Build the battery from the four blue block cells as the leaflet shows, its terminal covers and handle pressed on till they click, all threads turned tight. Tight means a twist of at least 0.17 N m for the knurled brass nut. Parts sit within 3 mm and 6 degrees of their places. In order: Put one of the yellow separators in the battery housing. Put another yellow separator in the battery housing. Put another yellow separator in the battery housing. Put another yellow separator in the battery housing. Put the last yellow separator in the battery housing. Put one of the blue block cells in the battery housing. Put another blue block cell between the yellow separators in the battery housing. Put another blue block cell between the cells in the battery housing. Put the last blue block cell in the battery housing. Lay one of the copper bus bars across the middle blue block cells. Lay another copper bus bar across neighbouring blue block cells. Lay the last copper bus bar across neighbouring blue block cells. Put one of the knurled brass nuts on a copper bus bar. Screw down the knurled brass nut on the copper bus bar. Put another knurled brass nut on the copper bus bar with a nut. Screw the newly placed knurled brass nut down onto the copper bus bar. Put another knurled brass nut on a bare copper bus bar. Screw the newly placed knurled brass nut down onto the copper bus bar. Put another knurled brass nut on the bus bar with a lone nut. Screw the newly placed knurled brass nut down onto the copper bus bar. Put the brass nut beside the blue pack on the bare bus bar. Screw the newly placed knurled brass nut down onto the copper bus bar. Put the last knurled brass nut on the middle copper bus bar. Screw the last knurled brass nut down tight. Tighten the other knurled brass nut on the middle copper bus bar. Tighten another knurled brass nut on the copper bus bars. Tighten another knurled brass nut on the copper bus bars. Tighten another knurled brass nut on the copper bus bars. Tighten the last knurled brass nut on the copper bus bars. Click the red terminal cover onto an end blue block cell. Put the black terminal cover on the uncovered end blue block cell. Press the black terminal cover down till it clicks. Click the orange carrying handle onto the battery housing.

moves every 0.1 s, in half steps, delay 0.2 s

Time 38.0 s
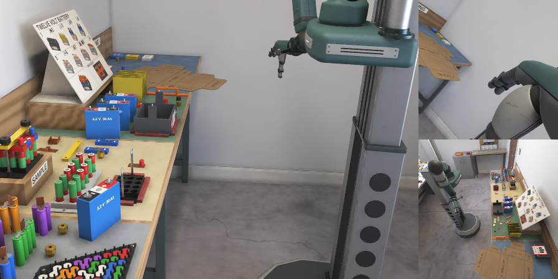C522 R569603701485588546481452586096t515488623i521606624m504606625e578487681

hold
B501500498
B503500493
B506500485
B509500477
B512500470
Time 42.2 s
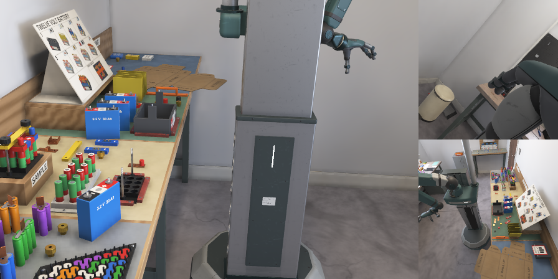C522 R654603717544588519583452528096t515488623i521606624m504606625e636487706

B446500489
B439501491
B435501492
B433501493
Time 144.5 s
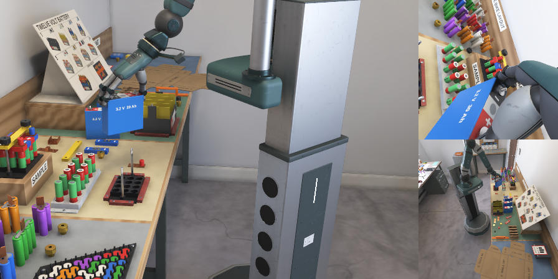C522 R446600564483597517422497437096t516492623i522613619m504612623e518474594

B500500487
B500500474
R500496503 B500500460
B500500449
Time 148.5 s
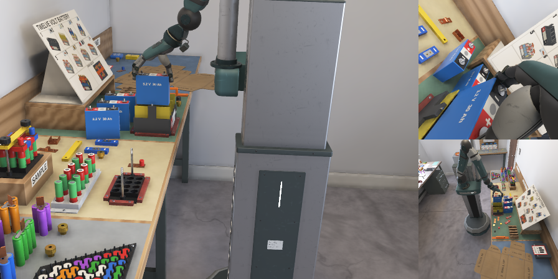C522 R459605643501598520400500504096t516492623i522613619m504612623e525475622

Rt498535500i499470506m500473502
hold
hold
R501494501
hold
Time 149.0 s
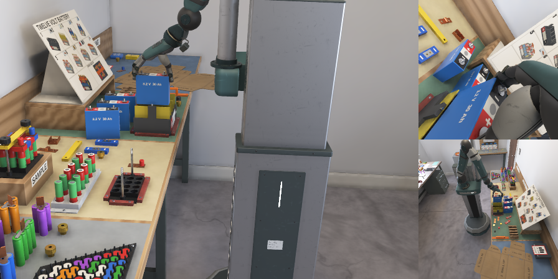C522 R459605643501598520400500504096t516492623i521612619m504612623e525474622

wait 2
R500496500
R500498500
R500498500501500501500
hold
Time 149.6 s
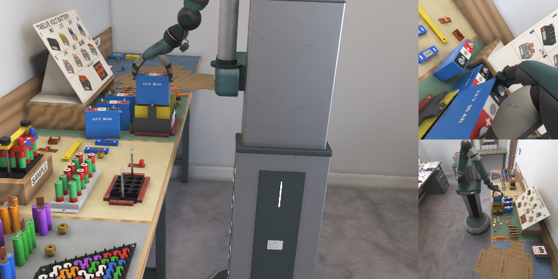C522 R458605643501598521400500504096t516492623i521612619m504612623e525475622

R503500500
R503504500
R500508500
R500506500
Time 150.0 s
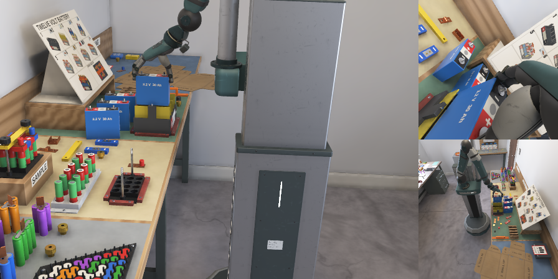C522 R459606643500598521400499504096t516492623i521612619m504612623e525475623

R500502500
hold
hold
R503510497
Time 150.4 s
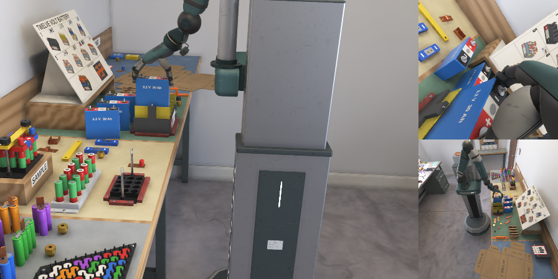C522 R458608643500598521400499504096t516492623i521612619m504612623e522476623

R503526497
R501532499
R500528500
R501526499
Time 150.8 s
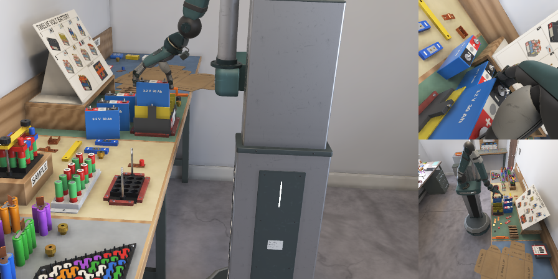C522 R459612643500598521400499504096t516492623i521612619m504612623e519478624

R501528499
R501538499
R501548499
R501546499
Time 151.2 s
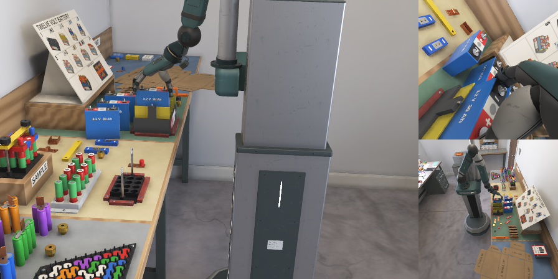C522 R459620643500598521400499504096t516492623i521612619m504612623e512482627

R501536499
R503522500
R501514499
R500504500
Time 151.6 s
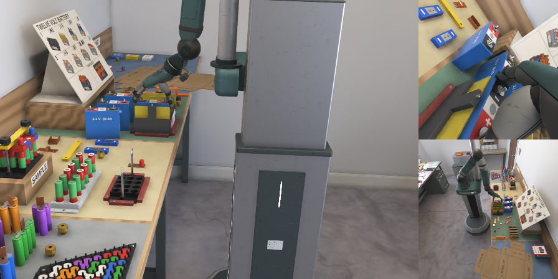C522 R459629643500598521400499504096t516492623i521612619m504612624e503490629

Rt497534500i499469506m500472502
hold
hold
R503502500t498517502i500485505m500486502
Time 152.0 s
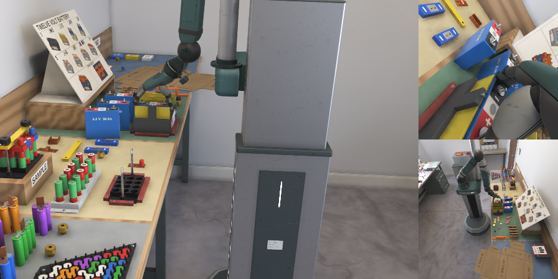C522 R459631643500598521400499504096t516492623i521612619m504611624e501492630

Rt501500500i500500501m500499500
Rt500498500i500502499m500502499
Rt500496499i500503497m500504497
R501502499t500491498i500509492m500509493
Rt504482490i500514488m500510491
Rt499488493i500510492m500504496
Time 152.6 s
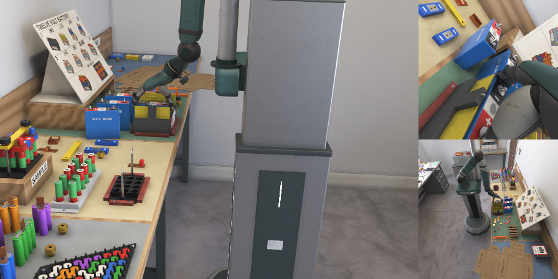C522 R459631643500598521400499504096t516488623i521616617m504615622e501492630

Rt498495496i500501500m500498501
Rt498501500i500494506m500496503
Ri500491508
Rt500501500i500492506
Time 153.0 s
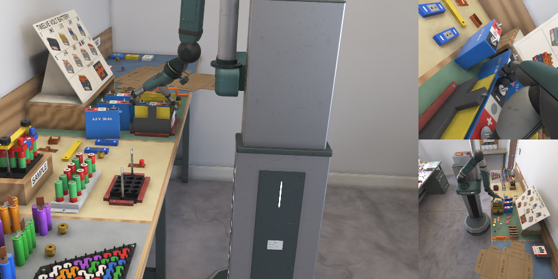C522 R459631643500598521400499504096t516474616i521628608m504621616e501492630

Ri500495504
hold
hold
hold
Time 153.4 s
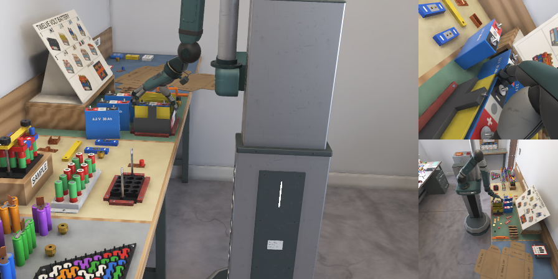C522 R459631643500598521400499504096t515476616i521618616m504619618e501492630

hold
R500478500t500506504m500488507
R499456504t500510506
R488436516497508503500m500488505
R474430533492520506500t500508504m500502498
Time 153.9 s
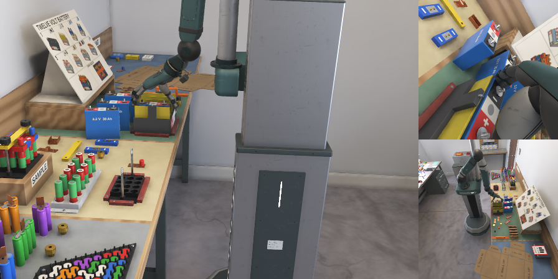C522 R458628643500598521400499504096t515479618i521618617m504613622e502491630

R451450564485534510500t500509503
R437480591479546513500t500512502
R432498609477552516500t500510501
R436500615477552519500t500504500
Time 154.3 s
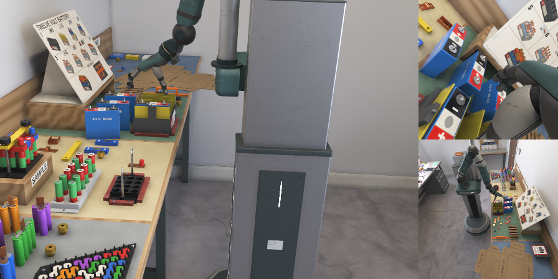C522 R451617652498599513403495522096t515490624i521618617m504613622e512483630

R443500619478550521500t500498500
R449500622478550521500
R454502626480550522500
R461502627480548522500t500494499i500499501
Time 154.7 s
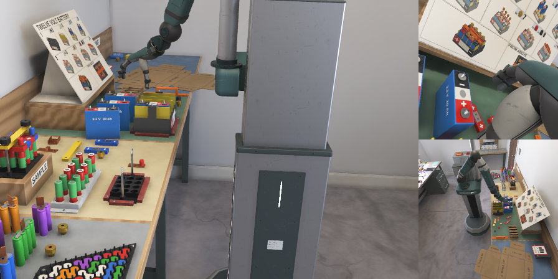C522 R439617672489599500416490553096t515496624i521618617m504614621e508490640

R468502629481546523500i500496502m500498501
R475502630482544522500t500494499i500494504m500496503
R479502631484544523500t500507501i500487507m500488504
R485502631482544525500i500488506m500488503
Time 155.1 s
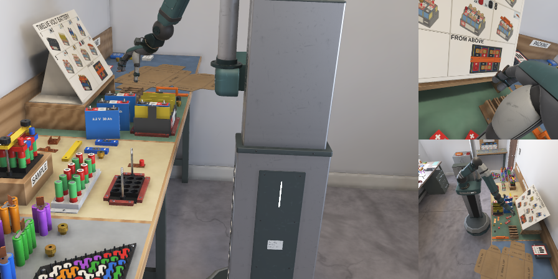C522 R428617700470595491445491583096t515490623i521615618m504613622e505499651

R492504629484542523500t500508501i500486504m500489502
R496504622487538523500t500501500i500490501m500487500
R500504606489532520500i500487500m500488500
R504504586491526516500i500488500m500488500
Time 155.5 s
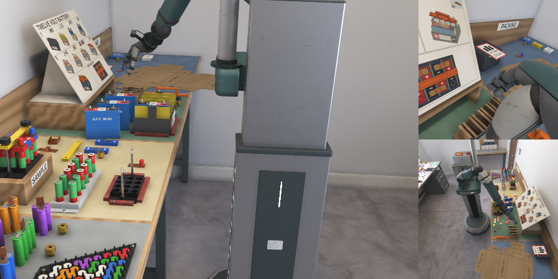C522 R424617727453588491473496596087t515497625i521599625m504599625e504509661

R505502562495518512500t500508500i500494500m500495500
R504502539497512509500t500512500i500495500m500496500
R504500520t500511500
Rt500502500i500494500m500496500
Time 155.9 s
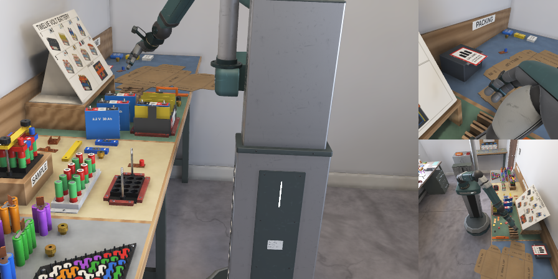C522 R423617742443582494489500599074t515498625i521588625m504586625e505518668

Rt500502500i500499500m500499500
R501500501t500504500i500497500m500498500
Rt500499500i500501500m500501500
Rt500501500 B495500499
B486500499
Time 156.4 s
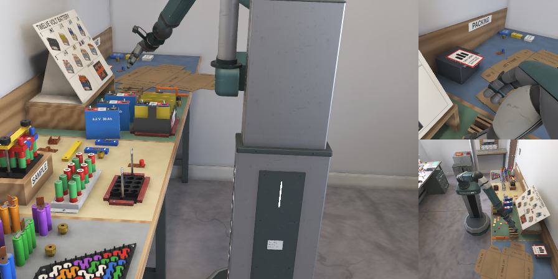C522 R423617744441581495491500600060t515508625i521583625m504583625e505519669

B475500499
B466500499
B457500499
B449500498
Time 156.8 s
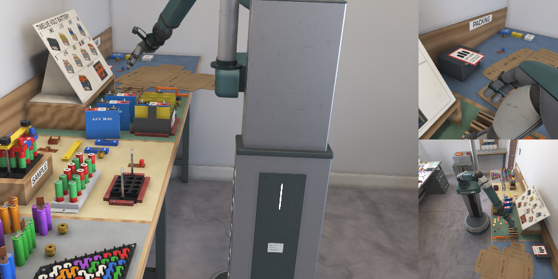C522 R424618740441581495491500600060t515509625i521584625m504584625e505520664

B442500498
B437500498
B433500498
B430500497
